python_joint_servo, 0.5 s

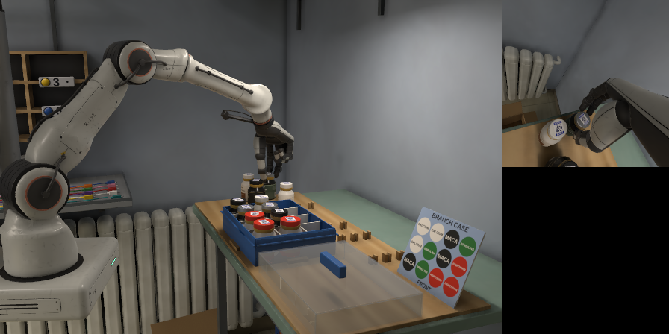R joints -40 36 74 11 43 -47, 600 537 94, 0 0 -100, 48 88 0, 48, tips 21 31 176, 34 101 178, 9 101 178, -14 57 94, -30 56 85. Torso joints 469. Base. Camera 492 -1003 446, 3 98 -21, 100 -3 -1
arm.servo_j([-0.690, 0.634, 1.288, 0.191, 0.747, -0.818])
arm.gripper.move(0.048)
arm.move_thumb(0.021, 0.031, 0.176)
arm.move_index(0.034, 0.101, 0.178)
arm.move_middle(0.009, 0.101, 0.178)
arm.move_ring(-0.014, 0.057, 0.094)
arm.move_little(-0.030, 0.056, 0.085)
torso.move(0.469)
base.move(0.000, 0.000, 0.000)

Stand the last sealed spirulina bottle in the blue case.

arm.servo_j([-0.691, 0.633, 1.288, 0.191, 0.748, -0.817])
arm.gripper.move(0.033)
arm.move_thumb(0.021, 0.038, 0.176)
arm.move_index(0.033, 0.092, 0.178)
arm.move_middle(0.009, 0.092, 0.178)
arm.move_little(-0.030, 0.055, 0.084)
